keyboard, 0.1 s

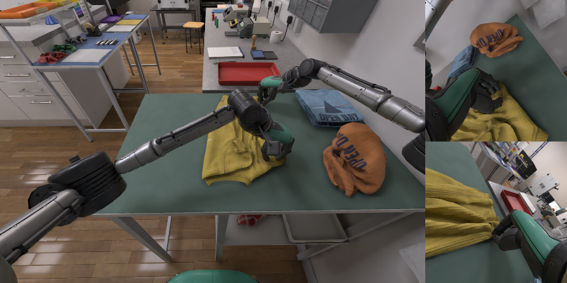R 201 399 577, -3 99 15, -65 -14 75, 0, tips 11 46 122, 17 56 126, 4 56 127, -13 48 122, -27 50 110. L 175 401 306, 3 100 1, -96 3 -27, 17, tips 15 -33 123, 21 -64 125, 4 -64 125, -12 -62 122, -28 -64 109. Base. Head 0 42. Camera 1324, 0 74 68, 100 0 0

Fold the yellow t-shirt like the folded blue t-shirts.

L> x14 thumb 1 -7 -3 index 0 4 -1 middle 0 2 -1
